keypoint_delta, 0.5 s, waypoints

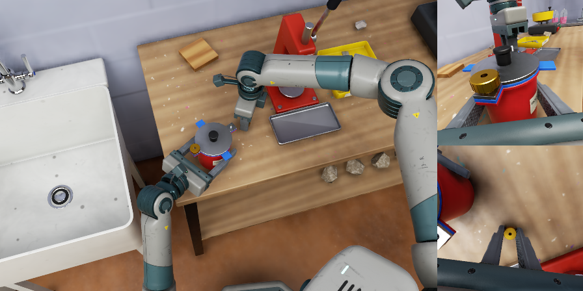R 88 1040 589, 0 100 0, 30 0 95, 25. L 6 1013 504, 60 26 75, 78 0 -63, 89. Base. Camera 1055, 1 90 44, 100 -1 0

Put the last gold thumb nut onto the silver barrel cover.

R500482500509499522491499477 L500500500492500506507500494 B500500500
